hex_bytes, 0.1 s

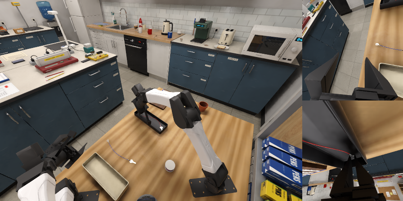R -74 636 591, -30 84 44, -82 0 -57, 10. L -350 533 326, 1 55 83, 72 57 -39, 75. Camera 654, 0 66 75, 100 0 0

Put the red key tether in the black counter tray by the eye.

7E28038147FE7D5802E53800800800800800800000
